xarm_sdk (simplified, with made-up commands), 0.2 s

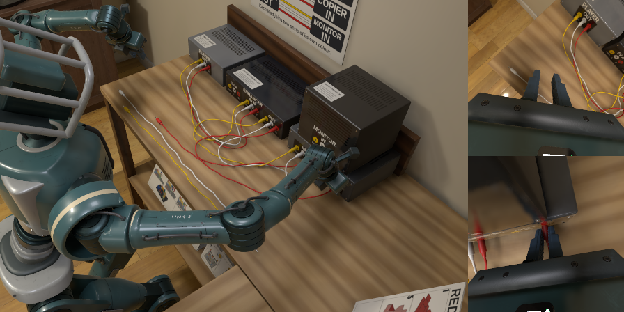R 685 -336 45, 48 1 -87, 1 -100 0, 10. L 415 354 204, 42 28 -86, 57 -82 0, 23. Base. Camera 1 -793 993, 39 55 -73, 83 -56 2
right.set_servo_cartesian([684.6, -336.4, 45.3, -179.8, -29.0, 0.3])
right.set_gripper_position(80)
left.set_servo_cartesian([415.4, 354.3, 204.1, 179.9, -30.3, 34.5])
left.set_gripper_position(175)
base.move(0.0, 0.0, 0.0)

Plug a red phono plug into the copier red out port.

right.set_servo_cartesian([683.6, -336.4, 45.3, -179.8, -29.0, 0.3])
right.set_gripper_position(196)
left.set_servo_cartesian([415.2, 354.1, 204.3, 179.9, -30.3, 34.5])
base.move(-0.2, 0.0, 0.0)
